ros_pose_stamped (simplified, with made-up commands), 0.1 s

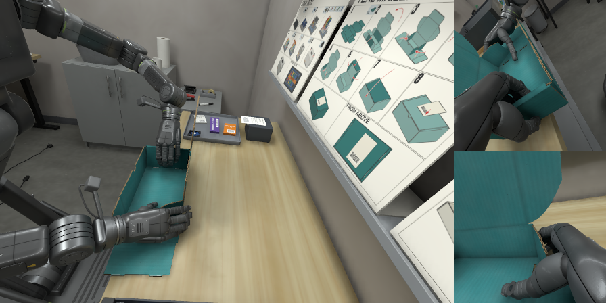R 497 -111 836, 26 78 -58, 96 -11 27, 82, tips 31 1 125, 21 98 125, 4 96 125, -12 95 121, -26 95 107. L 432 97 847, 0 -5 -100, -7 100 -5, 19, tips 15 -33 123, 21 -67 125, 4 -68 125, -12 -69 121, -28 -65 109. Base. Camera 591 -503 1303, 7 83 -55, 99 0 13
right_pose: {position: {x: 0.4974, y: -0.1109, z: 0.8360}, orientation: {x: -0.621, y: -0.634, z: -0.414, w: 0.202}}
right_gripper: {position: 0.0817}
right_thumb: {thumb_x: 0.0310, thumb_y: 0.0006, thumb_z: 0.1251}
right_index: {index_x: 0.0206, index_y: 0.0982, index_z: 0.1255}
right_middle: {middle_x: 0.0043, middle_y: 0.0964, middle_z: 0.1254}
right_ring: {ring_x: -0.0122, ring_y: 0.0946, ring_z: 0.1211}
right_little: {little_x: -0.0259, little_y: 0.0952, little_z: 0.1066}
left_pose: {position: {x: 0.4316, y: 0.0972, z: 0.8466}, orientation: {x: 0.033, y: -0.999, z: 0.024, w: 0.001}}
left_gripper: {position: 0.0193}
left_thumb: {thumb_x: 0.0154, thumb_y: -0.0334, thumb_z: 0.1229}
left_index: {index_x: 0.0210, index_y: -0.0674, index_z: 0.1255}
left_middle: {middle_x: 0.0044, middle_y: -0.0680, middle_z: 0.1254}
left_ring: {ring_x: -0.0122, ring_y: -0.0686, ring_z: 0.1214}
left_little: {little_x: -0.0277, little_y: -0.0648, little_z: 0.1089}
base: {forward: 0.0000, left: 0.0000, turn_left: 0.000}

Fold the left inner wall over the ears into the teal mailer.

right_pose: {position: {x: 0.4937, y: -0.1109, z: 0.8251}, orientation: {x: -0.620, y: -0.641, z: -0.406, w: 0.197}}
right_gripper: {position: 0.0851}
right_thumb: {thumb_x: 0.0151, thumb_y: -0.0029, thumb_z: 0.1247}
right_index: {index_x: 0.0212, index_y: 0.0983, index_z: 0.1257}
right_middle: {middle_x: 0.0043, middle_y: 0.0962, middle_z: 0.1254}
right_ring: {ring_x: -0.0127, ring_y: 0.0918, ring_z: 0.1213}
right_little: {little_x: -0.0272, little_y: 0.0930, little_z: 0.1075}
left_pose: {position: {x: 0.4326, y: 0.0997, z: 0.8439}, orientation: {x: 0.033, y: -0.999, z: 0.009, w: -0.003}}
left_gripper: {position: 0.0007}
left_thumb: {thumb_x: 0.0164, thumb_y: -0.0505, thumb_z: 0.1169}
left_index: {index_x: 0.0200, index_y: -0.0534, index_z: 0.1215}
left_middle: {middle_x: 0.0039, middle_y: -0.0589, middle_z: 0.1227}
left_ring: {ring_x: -0.0122, ring_y: -0.0662, ring_z: 0.1204}
left_little: {little_x: -0.0276, little_y: -0.0639, little_z: 0.1086}
